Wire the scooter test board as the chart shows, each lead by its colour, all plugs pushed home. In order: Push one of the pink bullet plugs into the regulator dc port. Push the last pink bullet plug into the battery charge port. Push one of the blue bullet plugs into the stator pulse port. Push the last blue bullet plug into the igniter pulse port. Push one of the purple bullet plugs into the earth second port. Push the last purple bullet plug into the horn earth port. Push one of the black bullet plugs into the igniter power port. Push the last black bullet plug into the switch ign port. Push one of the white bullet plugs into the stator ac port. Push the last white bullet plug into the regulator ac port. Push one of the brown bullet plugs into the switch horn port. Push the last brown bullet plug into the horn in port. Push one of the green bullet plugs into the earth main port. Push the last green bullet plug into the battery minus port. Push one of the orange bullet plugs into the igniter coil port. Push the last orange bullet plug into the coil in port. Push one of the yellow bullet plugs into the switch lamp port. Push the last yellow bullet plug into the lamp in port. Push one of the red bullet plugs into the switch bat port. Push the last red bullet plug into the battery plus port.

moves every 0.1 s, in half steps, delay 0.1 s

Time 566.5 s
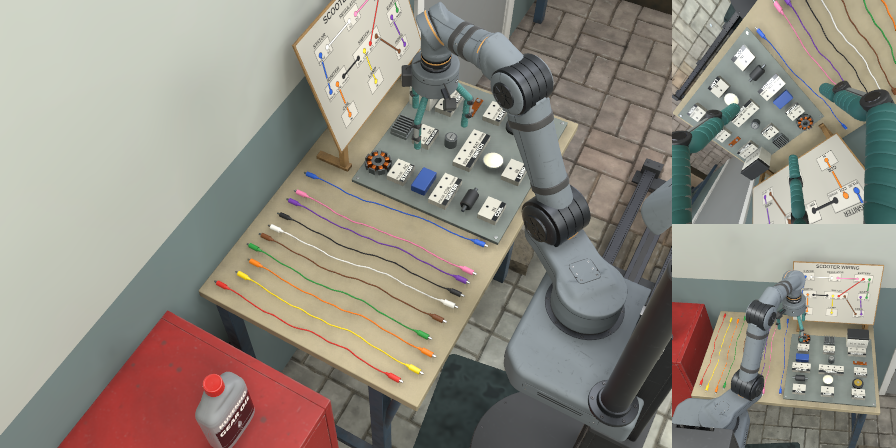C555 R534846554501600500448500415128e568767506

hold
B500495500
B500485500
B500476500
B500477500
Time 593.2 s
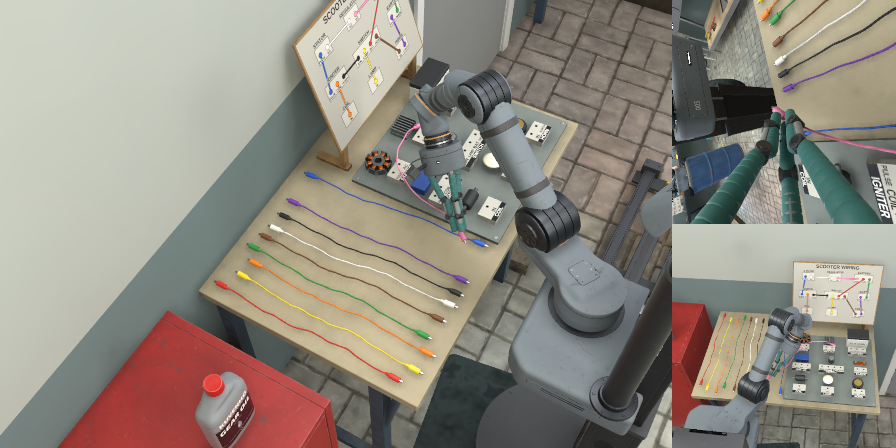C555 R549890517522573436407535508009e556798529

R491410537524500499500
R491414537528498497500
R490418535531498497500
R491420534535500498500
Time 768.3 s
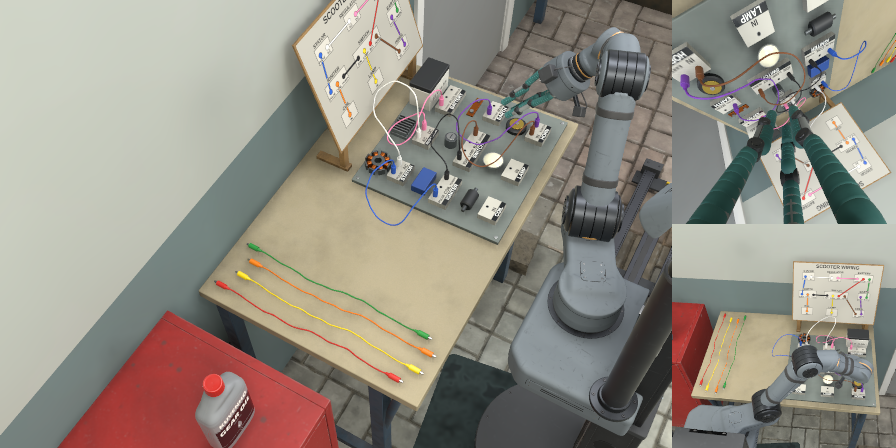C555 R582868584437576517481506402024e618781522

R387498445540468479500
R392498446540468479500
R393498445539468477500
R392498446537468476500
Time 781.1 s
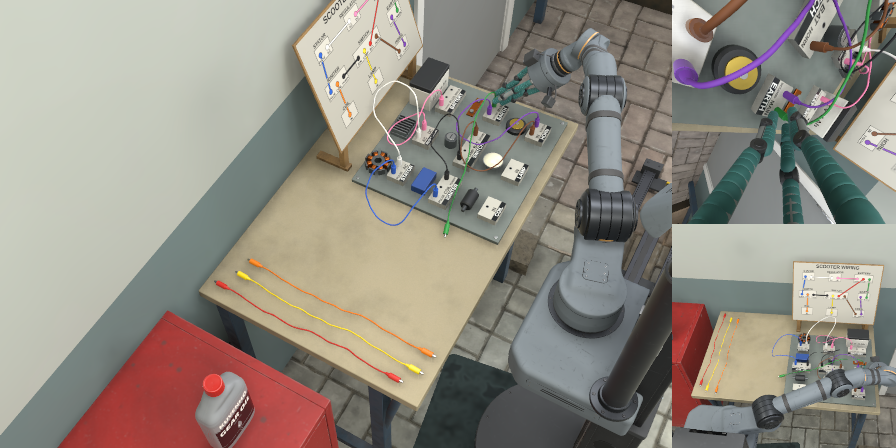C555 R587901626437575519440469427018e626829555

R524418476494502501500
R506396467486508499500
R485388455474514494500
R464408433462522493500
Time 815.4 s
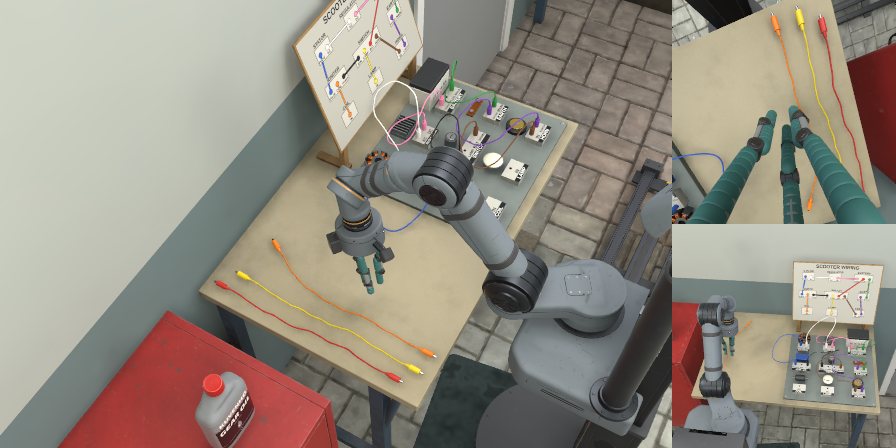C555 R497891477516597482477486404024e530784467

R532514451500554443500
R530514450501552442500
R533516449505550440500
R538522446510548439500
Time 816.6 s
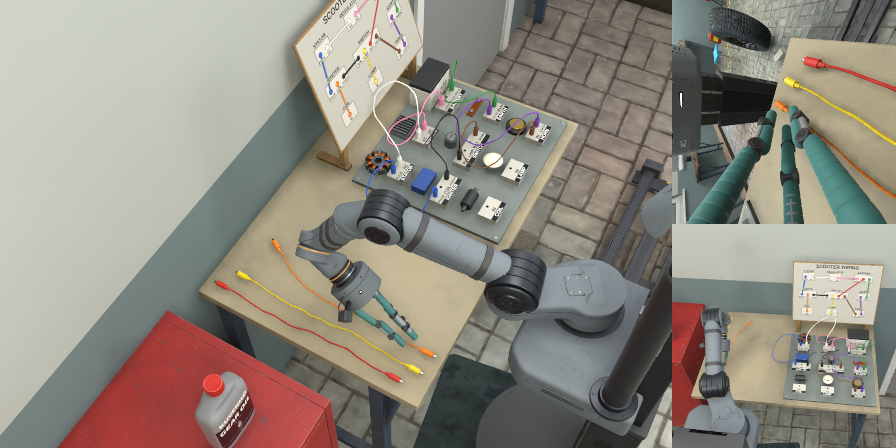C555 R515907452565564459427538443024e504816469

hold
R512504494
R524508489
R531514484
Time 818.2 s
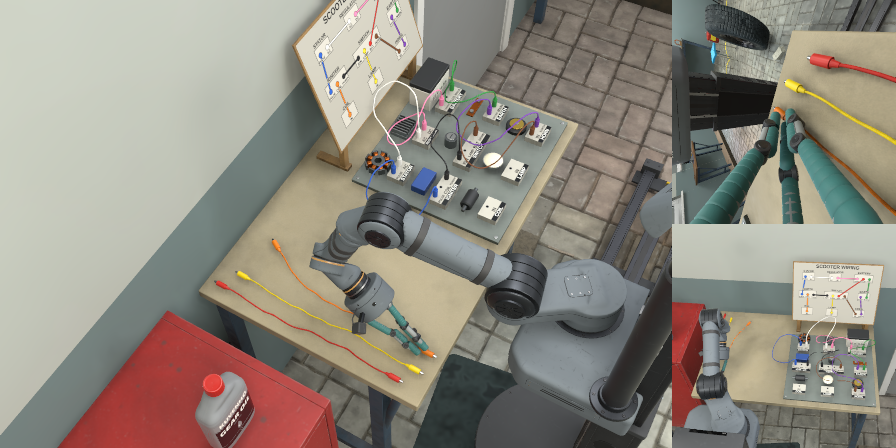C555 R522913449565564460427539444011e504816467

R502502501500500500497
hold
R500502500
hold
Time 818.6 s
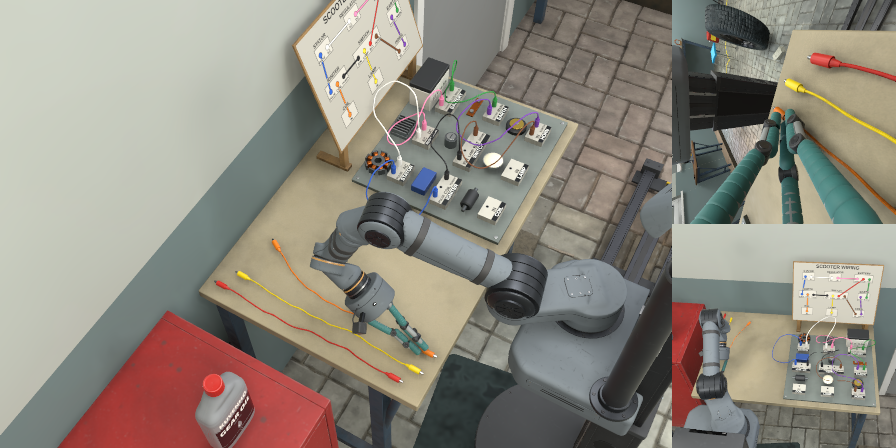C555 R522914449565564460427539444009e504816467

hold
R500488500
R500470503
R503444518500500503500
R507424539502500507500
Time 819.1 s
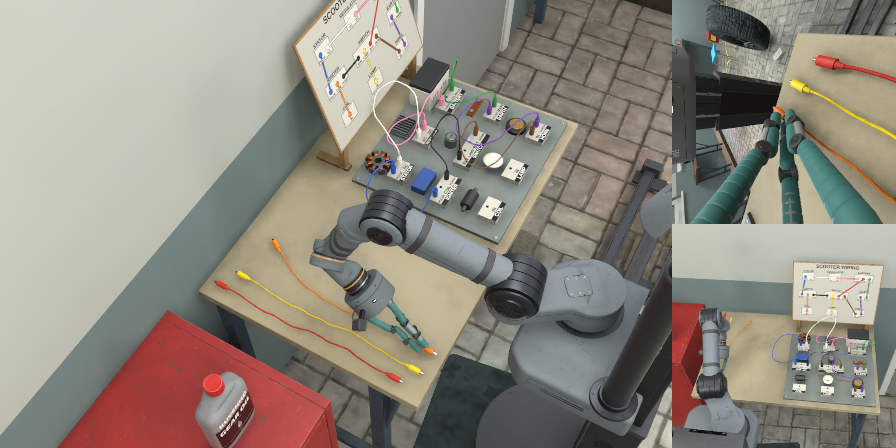C555 R522909449565565460427538444009e505814467

R512414561503500515500
R515412577505498522500
R519420579507498529500e593412508
R518430576511498534500
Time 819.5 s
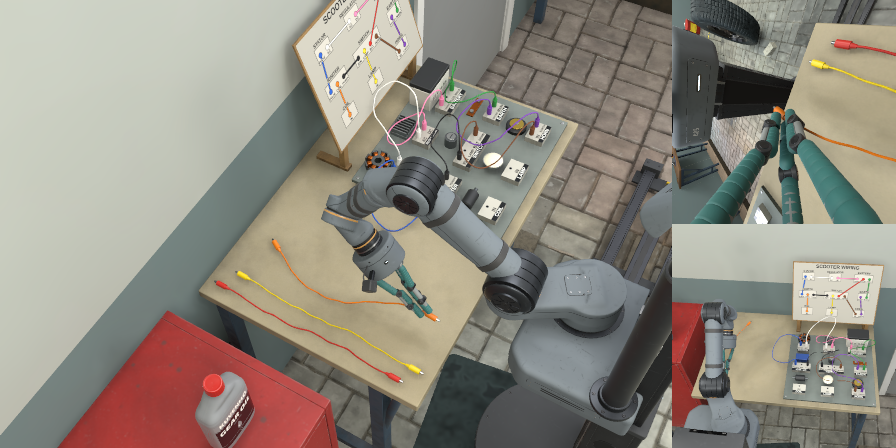C555 R525891463554575463422529445009e519795471

R518438573512496536500
R518444576512494536500
R517450581514496534500
R518454583514496534500
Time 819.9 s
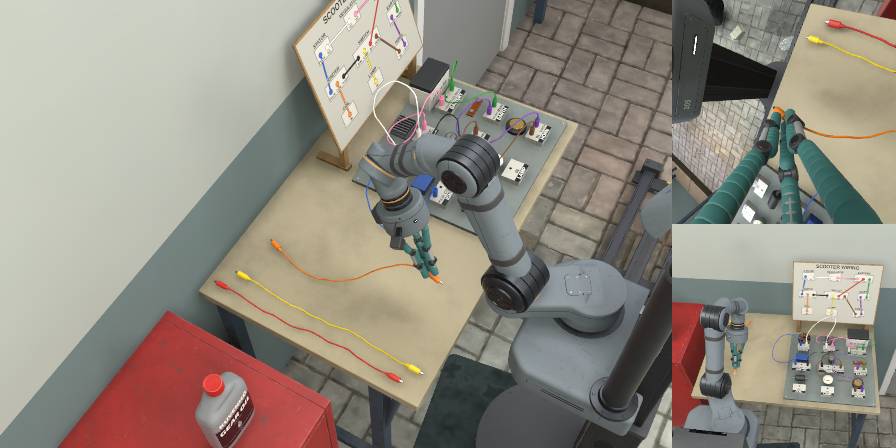C555 R529877480531591472417510445009e541779469

R518460583515494535500
R518468586515494535500
R518476589515496535500
R518482592516496534500
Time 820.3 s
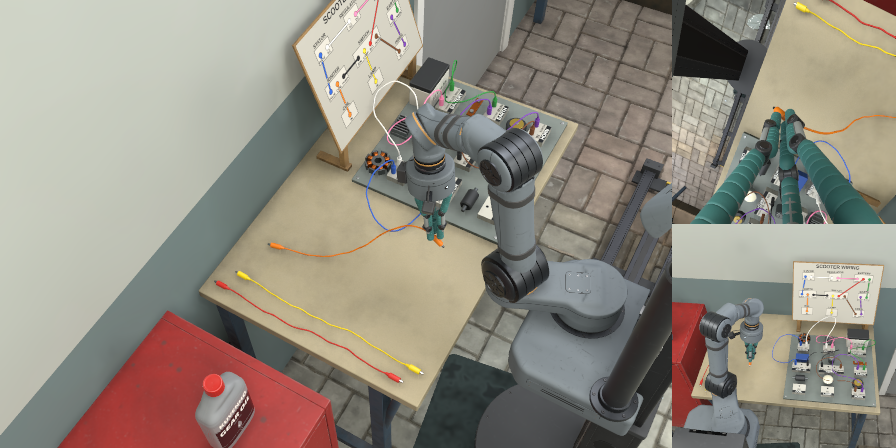C555 R533869498505598483419494442009e559773466

R520488593519496533500
R520494593521496535500
R518500592520496536500
R517504593518496535500
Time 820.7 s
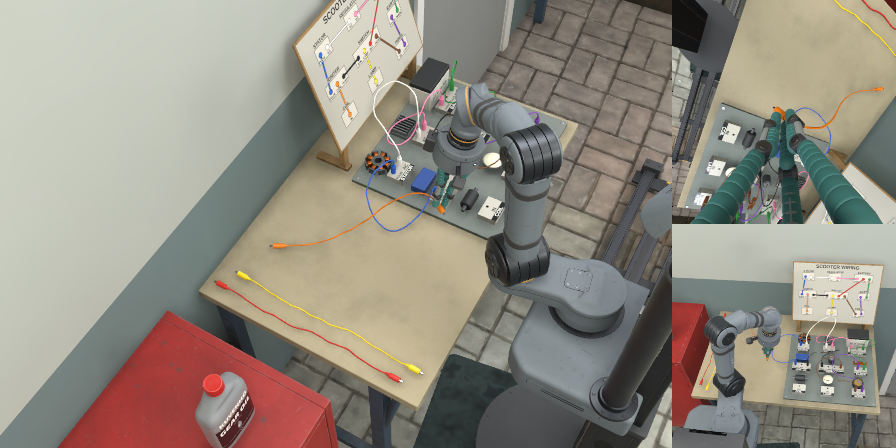C555 R537867519478598496424481438009e568772469

R519510595521496535500
R519516595522496533500
R519526595522496533500
R517540593521498532500
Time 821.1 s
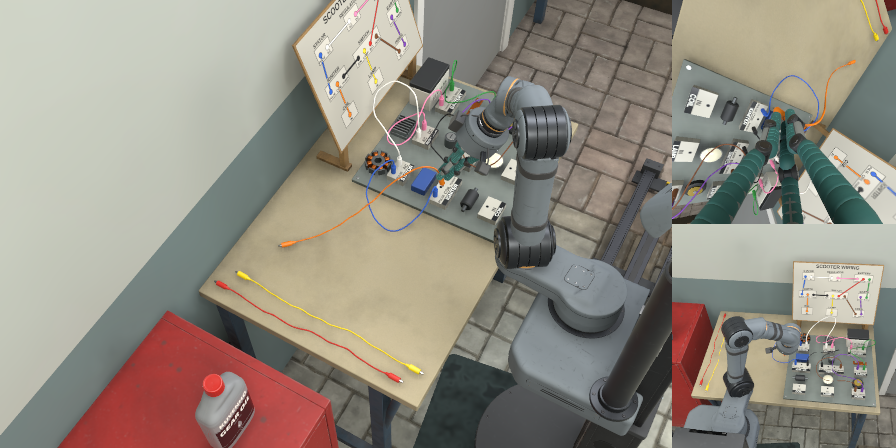C555 R541870539454588509433472431009e574772481

R516566585518500525500
R513588570515500520500e533552619
R507586542508500512500
R502570517505500504500
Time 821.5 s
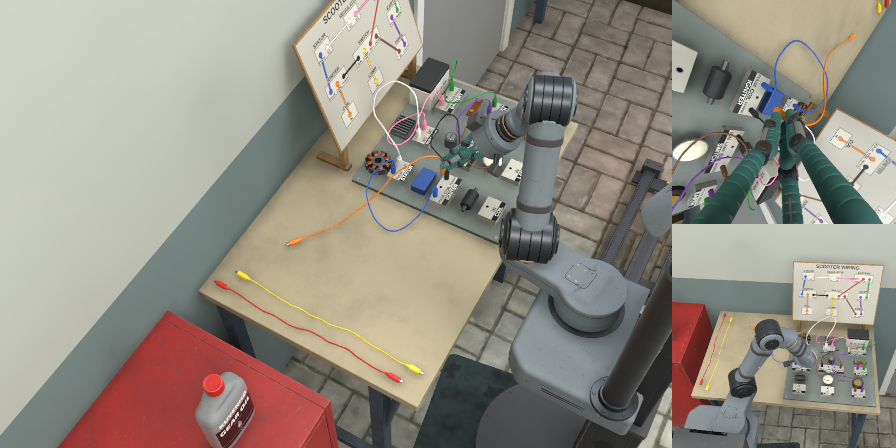C555 R545885556439577517439468427009e583779506

R499546502
R497530497
R497516497
hold
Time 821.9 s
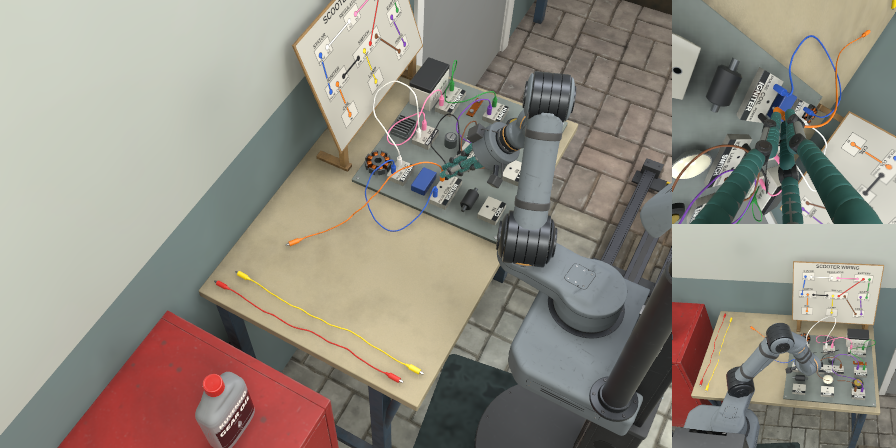C555 R545894557438576519440469427009e585786516

hold
hold
R501508498501500506500
R501516498500500510500
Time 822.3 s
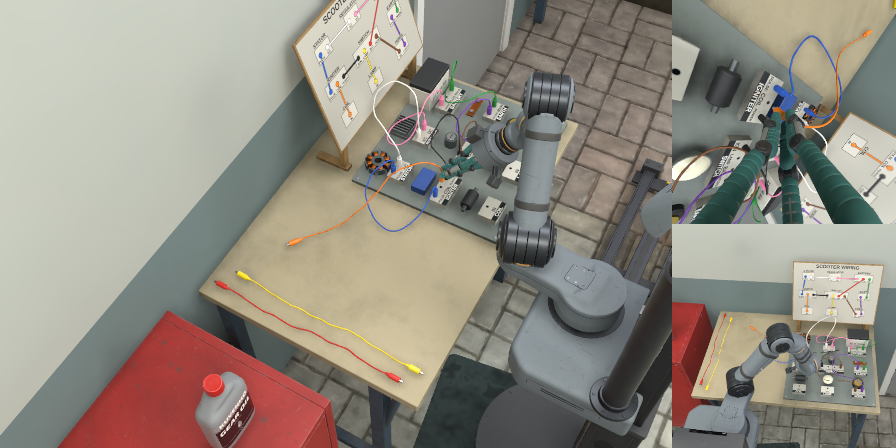C555 R545895557438576519440469427009e584787516

R500518500
R500516500
R498514499499500502500
R500510500499500502495
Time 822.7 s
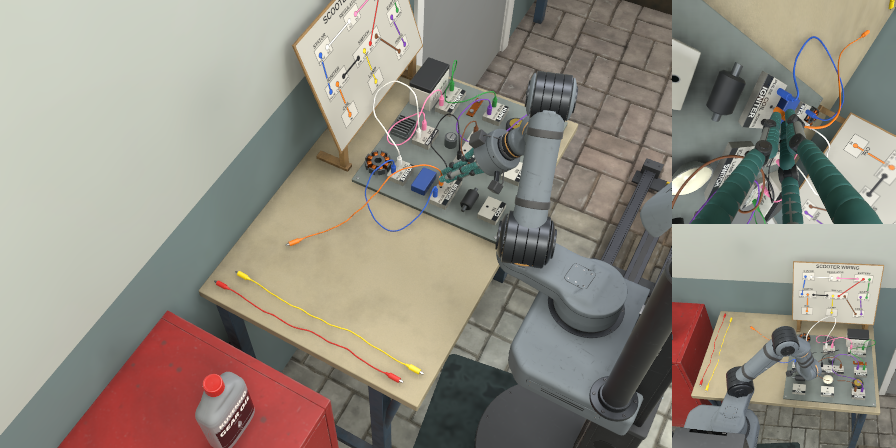C555 R545899557435573518441466427009e587790519

R502510501500502500495
R502512501501502498495
R501518498
R501522498
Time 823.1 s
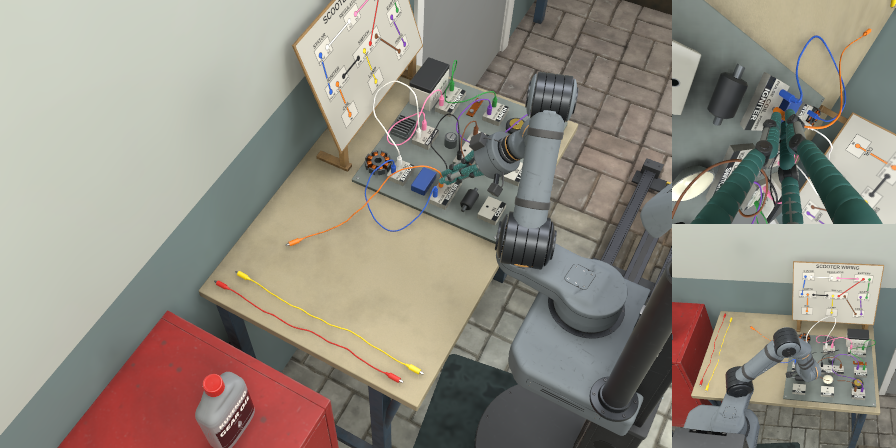C555 R545900557434573519441466427008e587792521

R503522500
R500520500
R501516498498498496500
R500514497
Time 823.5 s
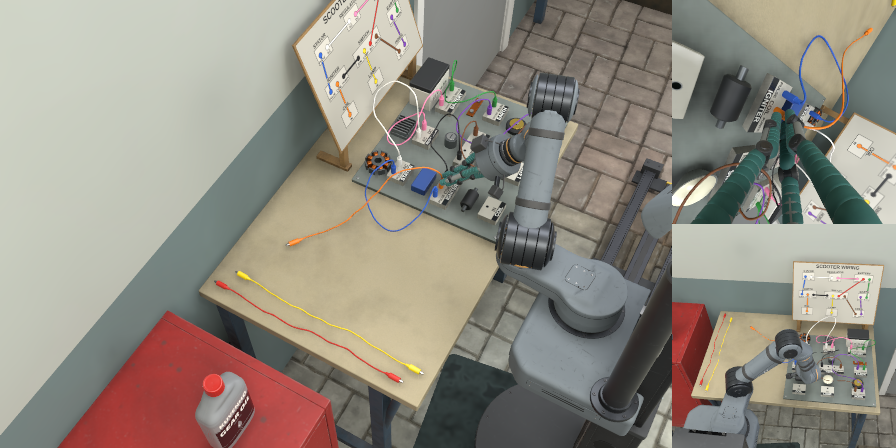C555 R545902557433572520441465427008e588794522

R498508499
R498500499
R498500499
R498500499
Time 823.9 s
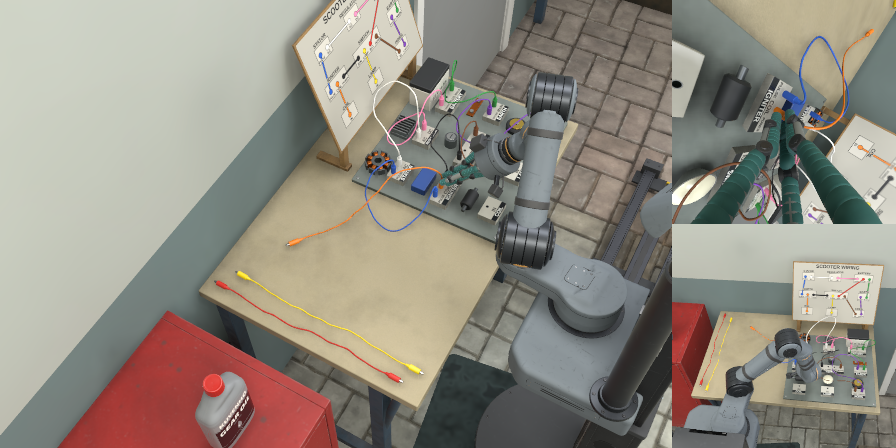C555 R545902557434573519441466427008e588793522

hold
hold
R498500499500500500511
hold
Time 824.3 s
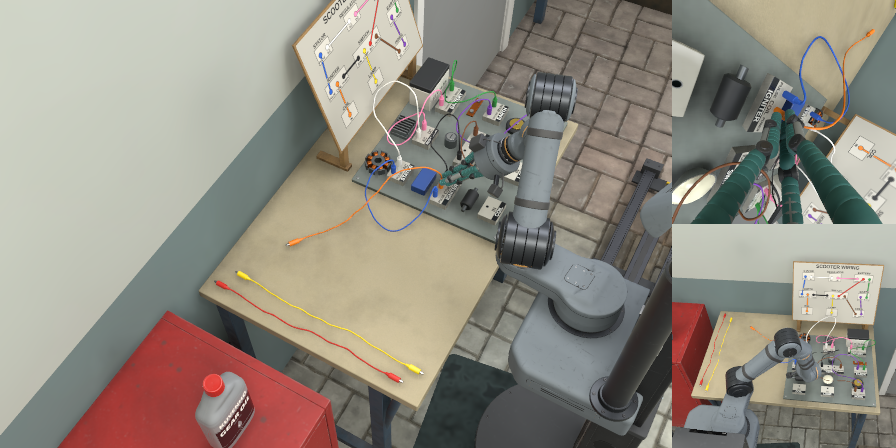C555 R545902557435573519441466427008e587793521

hold
hold
hold
hold
R510488498
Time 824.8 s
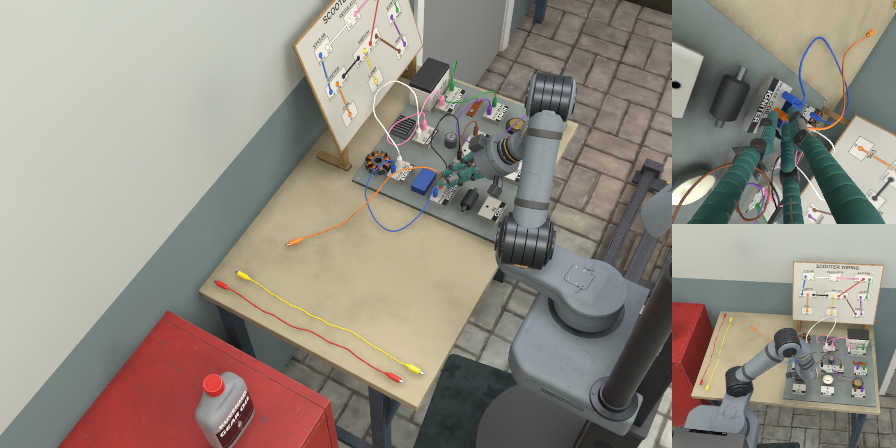C555 R545902557435573519441466427019e587793521

R519472495
R523444490497502503500
R517416485492504504505
R493398484479514506500
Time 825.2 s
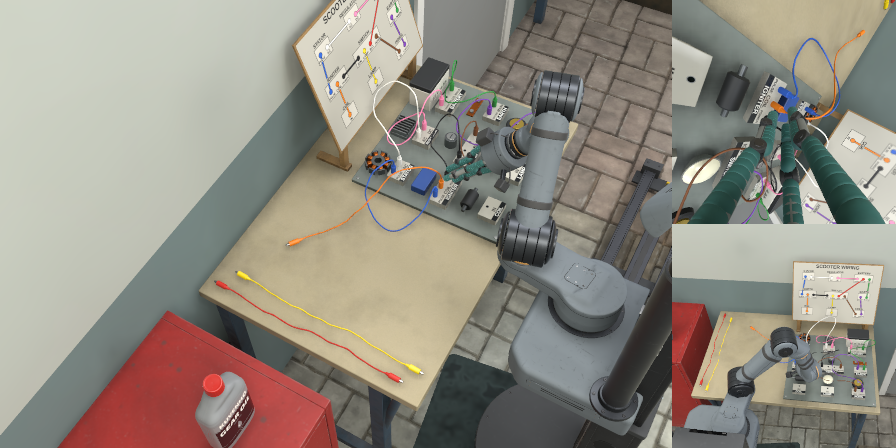C555 R549893556434573519440464428019e589788517

R464394481464524510500
R438416478453534511500
R422442476444540512500
R412462473440542511500
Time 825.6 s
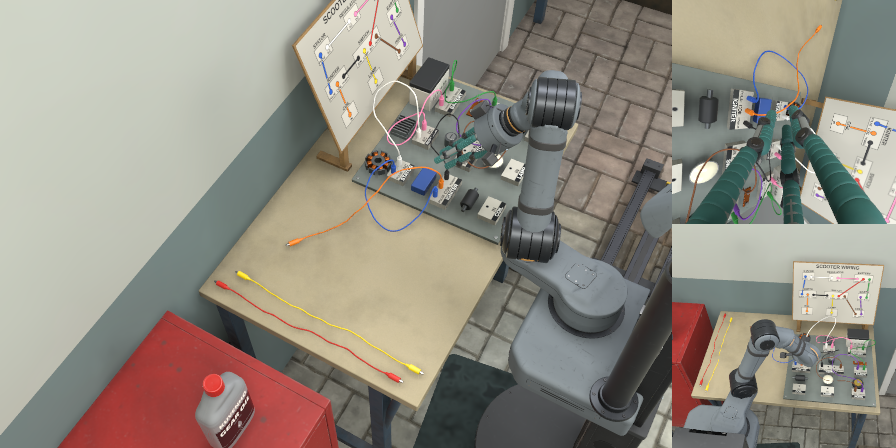C555 R540873551433574512430444455024e583777502

R412476473440542511500
R410486471440542508500
R410492471439544505500
R409498473441544504500
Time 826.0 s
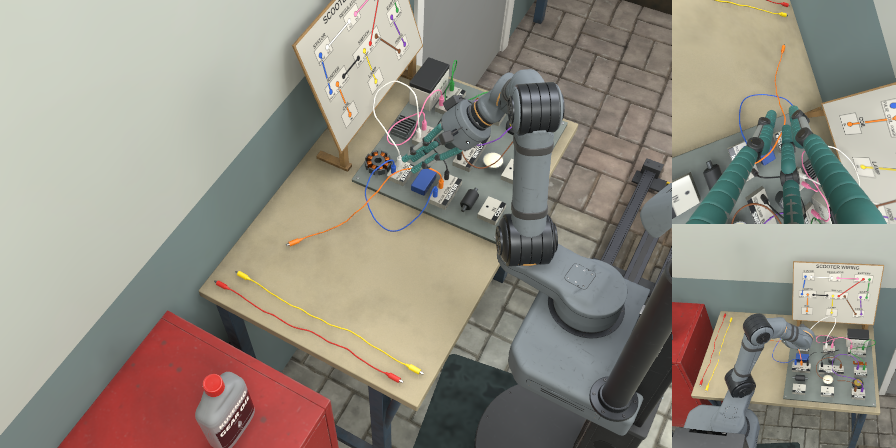C555 R521868545432573500427432508024e575777499

R410502474439544502500
R411508477439544500500
R412516478440542498500
R415526478440542495500
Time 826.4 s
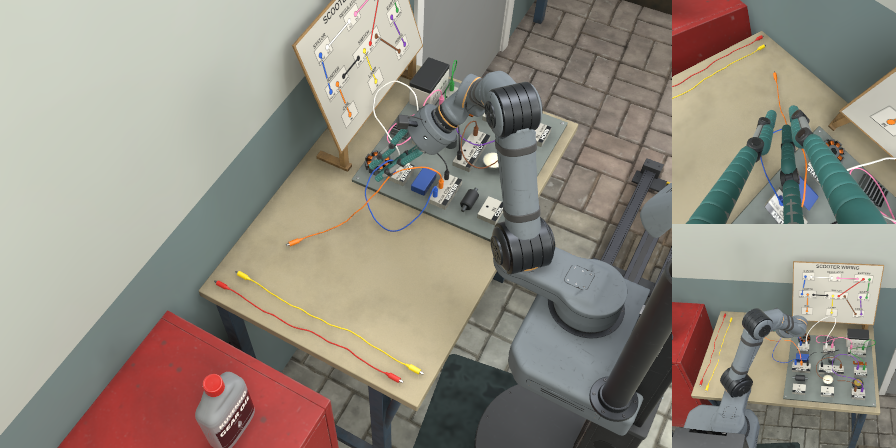C555 R501869540430571489438449560024e565780502

R418534480439542492500
R424544483441542491500
R430552485441542491500
R434560486440542488500
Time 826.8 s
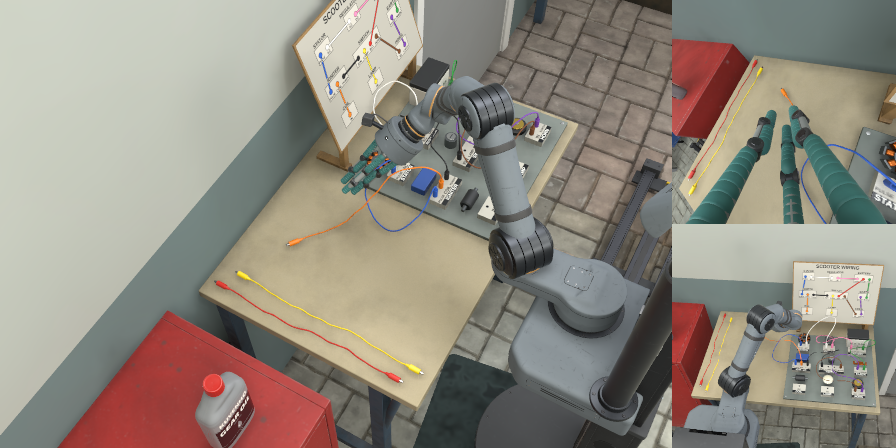C555 R483878535430568478460488591024e554788509

R435568489442540486500
R432580486450534485500
R433586484459528487500
R443578485475518493500
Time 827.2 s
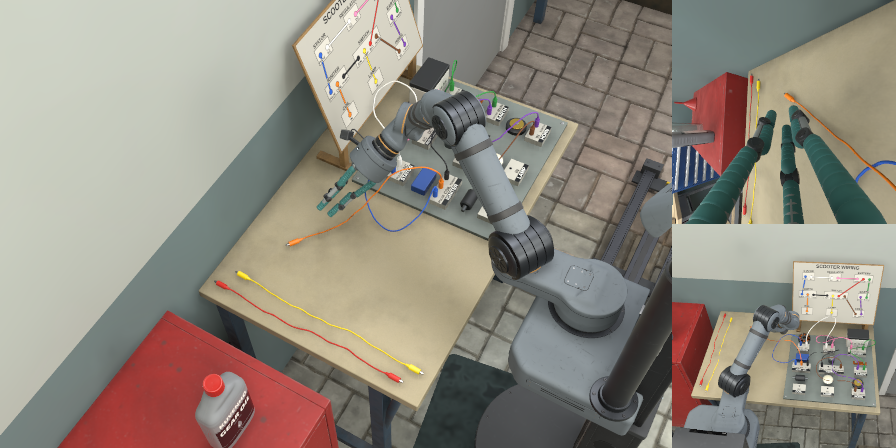C555 R468894532431565469486531594024e542802518

R458564489490510497500
R475544493
R487528497
hold
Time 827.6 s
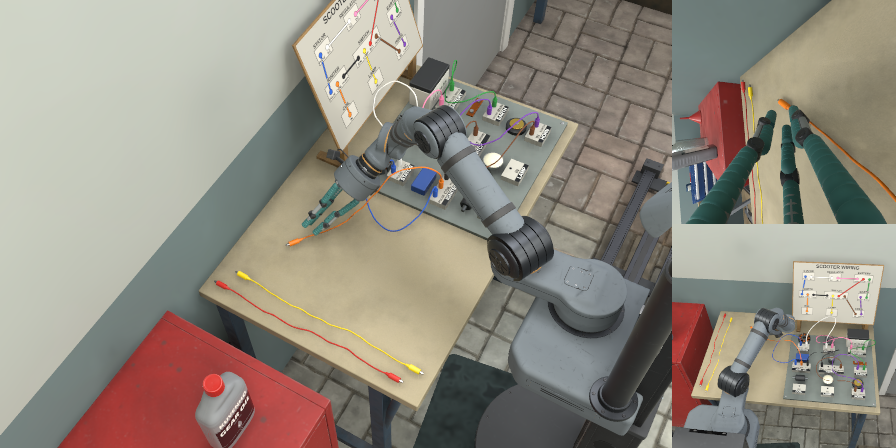C555 R460906529431564467493539592024e534814521

R500504503
hold
hold
R488506493500502500500
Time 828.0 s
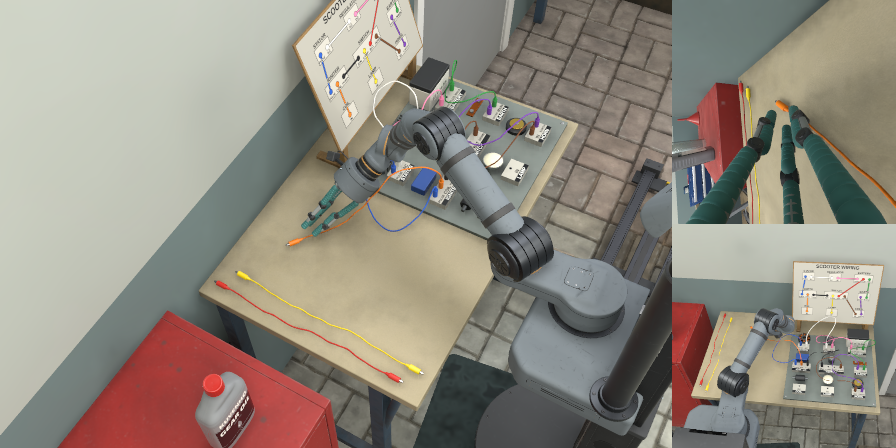C555 R460907529430564468493539592024e533816521

R476512488
R471518485
R472520487503502500500
R481518492
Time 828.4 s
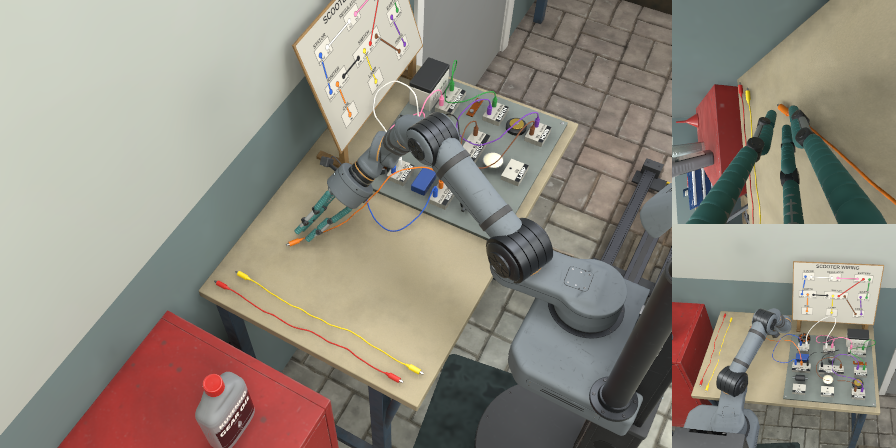C555 R455910527430564468494539592024e530818519

R490512497
R497510500
R500508500500500500497
R500506500
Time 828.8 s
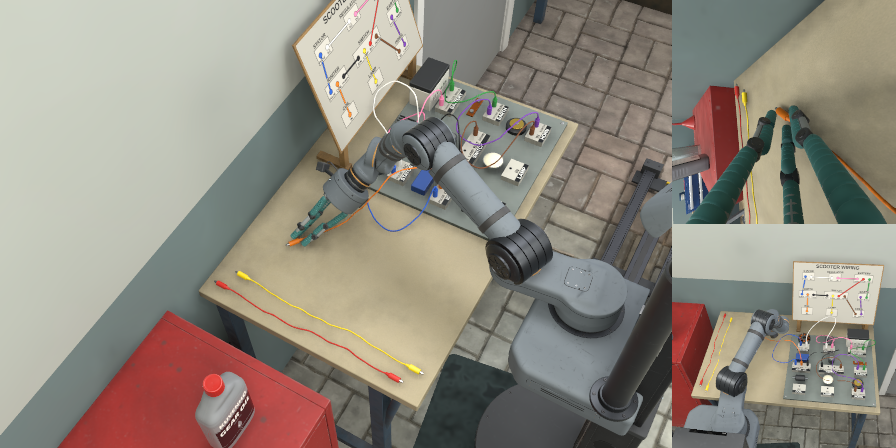C555 R453913526430565469495538592024e528820518

R500508500
hold
hold
R499508502500500500488
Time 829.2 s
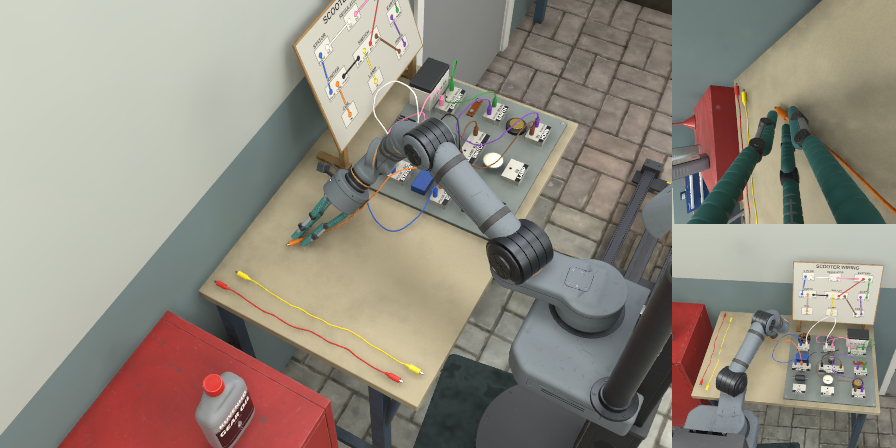C555 R453913526430564469494538592021e528821518

hold
hold
hold
hold
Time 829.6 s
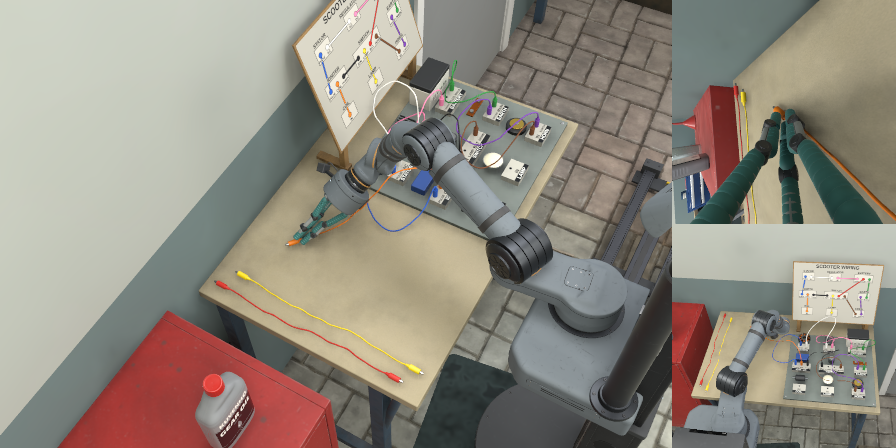C555 R453914526430564469494539592009e528822519

hold
R500488500
R503468500
R520438501504498501500
R542418505510492503500
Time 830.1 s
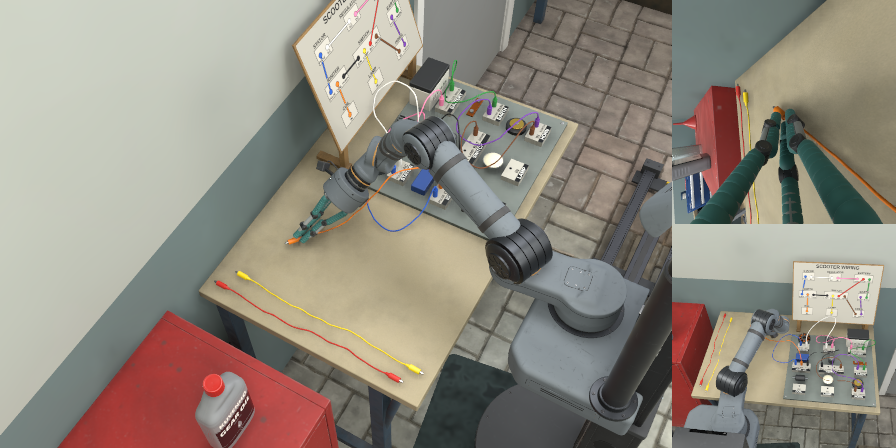C555 R453912526430564469494538592009e529819518

R565408509522482508500
R581408508535474510500
R583416505546466514500
R582428504553458514500
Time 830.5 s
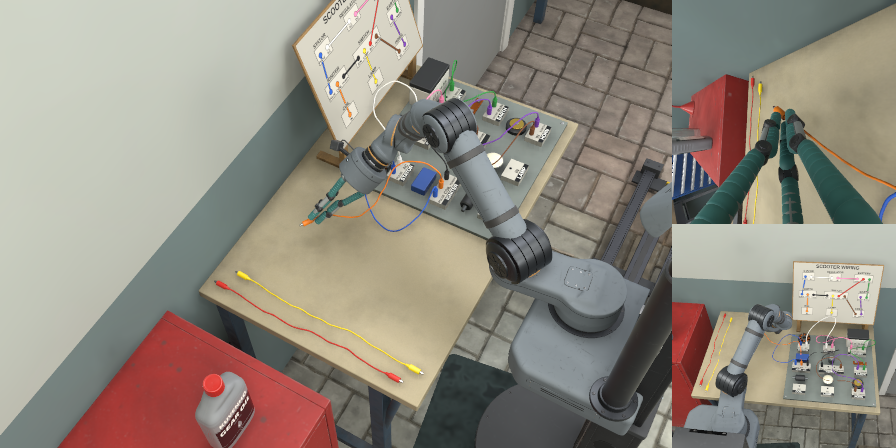C555 R466892528430566473483521596009e540800513

R582438507556454514500
R583444508554454513500
R588450509555454511500
R592456510555454511500
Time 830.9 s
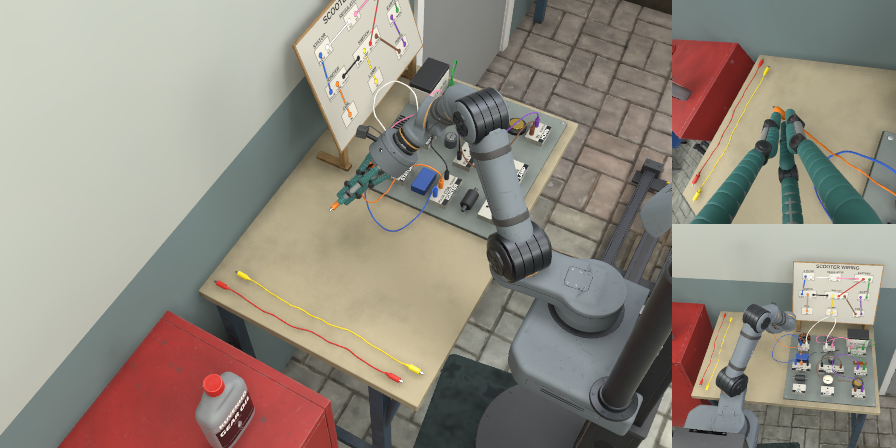C555 R484877529430568479453479586009e553786505

R596466511554452510500
R598474512555452508500
R600482513556452507500
R602488513555452505500
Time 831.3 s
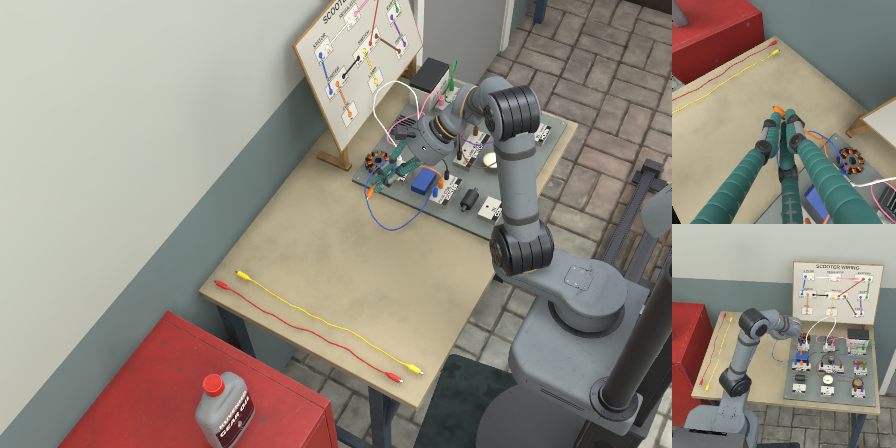C555 R505869531431571485433444549009e566778498

R604496514553452504500
R606502516554452503500
R606504516554450503500
R606504516554450503500
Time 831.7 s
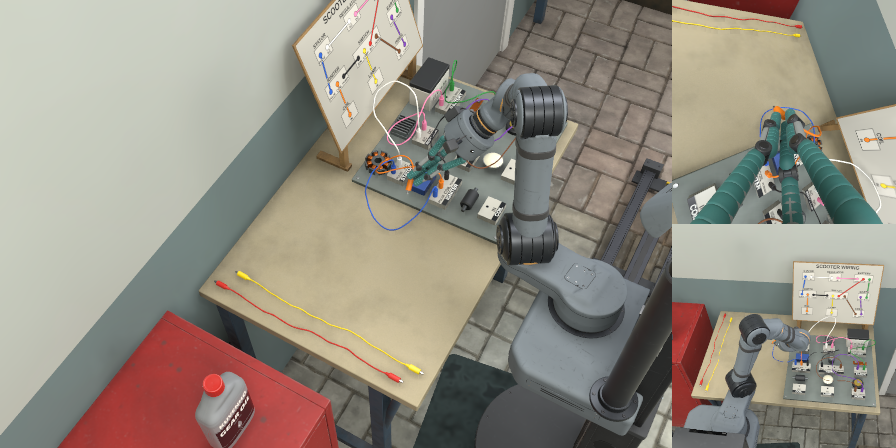C555 R524868534432573491427432504009e577775496

R604508517554450500500
R603514519554450497500
R603524519552452496500
R604536517548456498500
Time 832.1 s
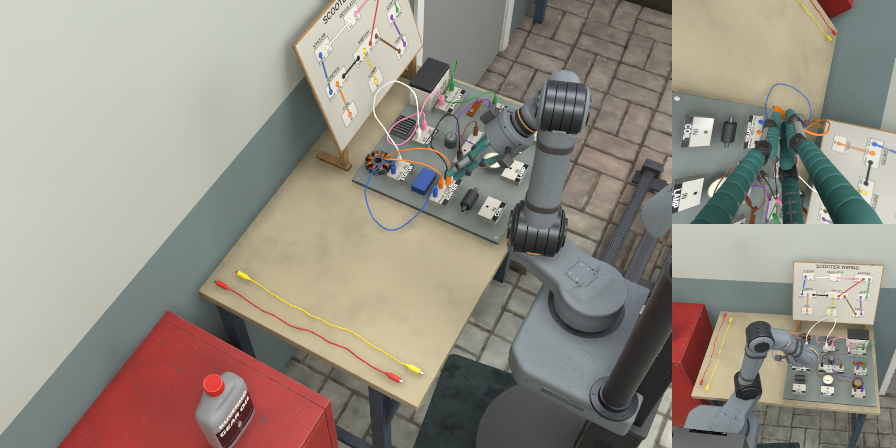C555 R549869538433575498439444445009e587774497

R596562515538464497500
R578586514531472497500
R547586509518482497500
R523570503508492496500
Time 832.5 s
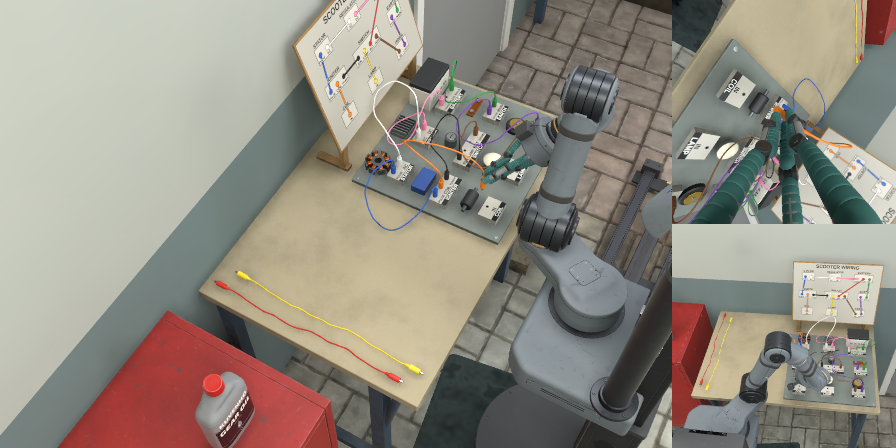C555 R570882541434575503458466416009e603778510

R510550500
R503530500
R500514500
hold
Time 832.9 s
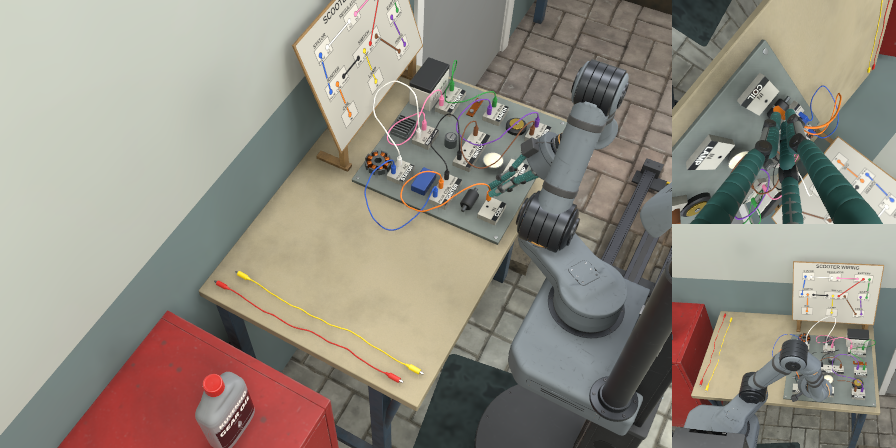C555 R573894541434575503461469413009e609785518

hold
hold
hold
hold
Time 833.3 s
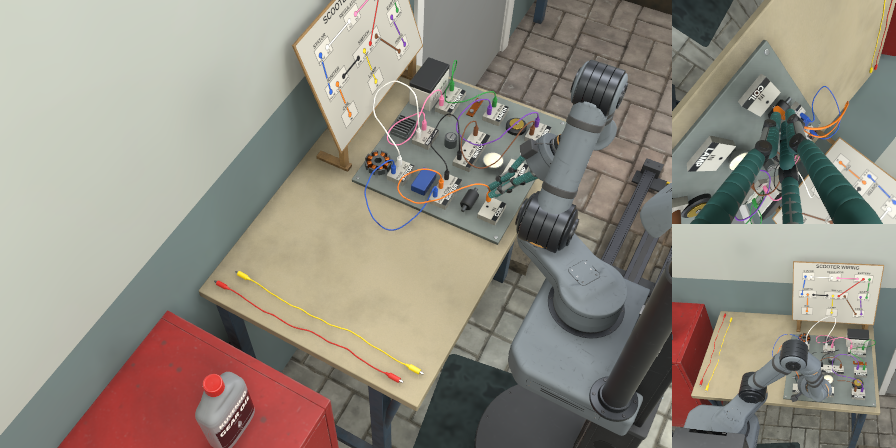C555 R573894541435576503461470413009e608785518

R500510500503500500500
R501518498504500501500
R501518498503500503500
R502516501
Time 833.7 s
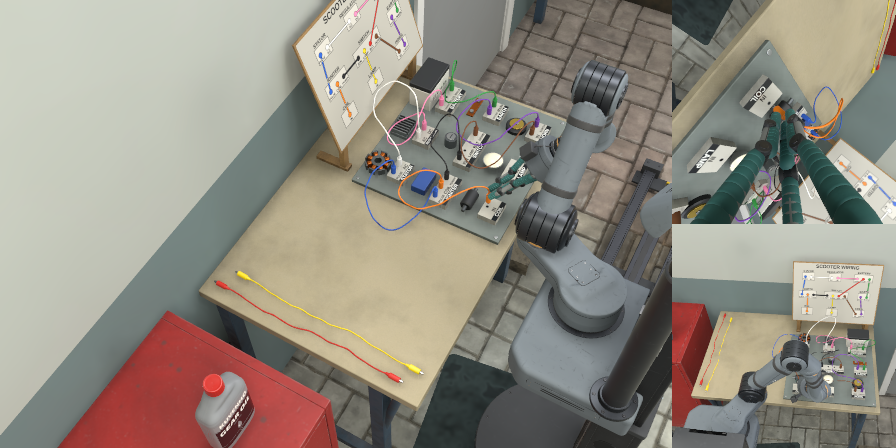C555 R573896541435575504461471413009e609786519

R502514501
R500512500500500500495
R500512500500500500495
R500512500501500498495
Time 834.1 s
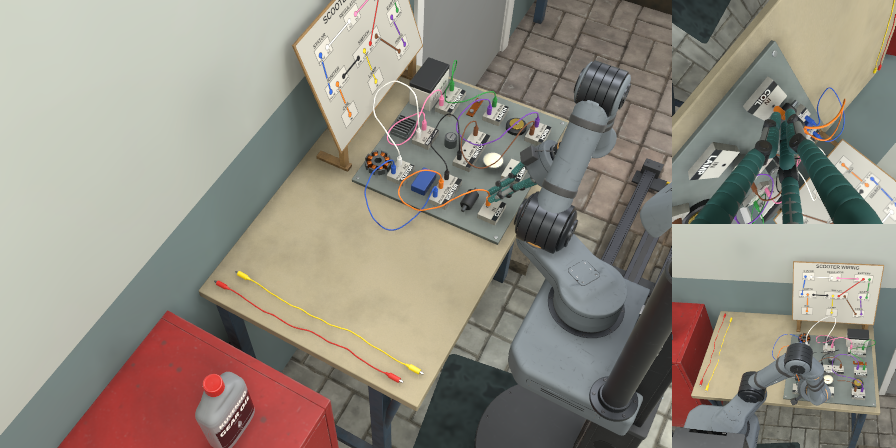C555 R573899541434575505461471413009e611788522

R502516501
R502518501
R503520500
R502518501
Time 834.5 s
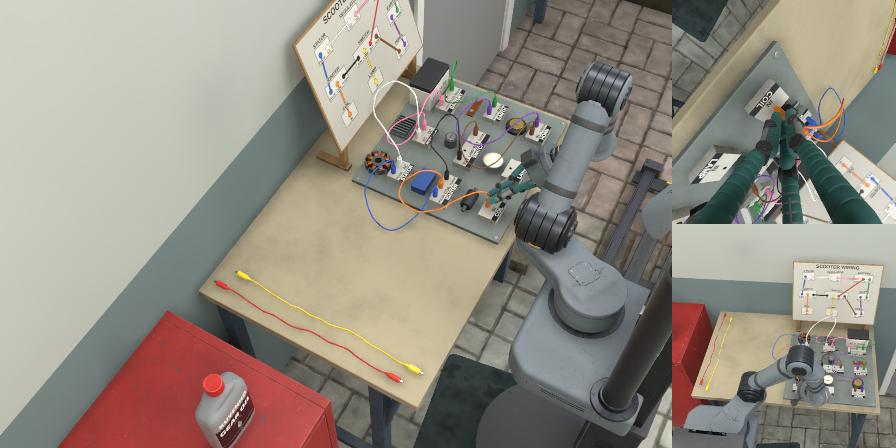C555 R573901541433574505461471413008e613790523

hold
hold
R500508500
R500502500
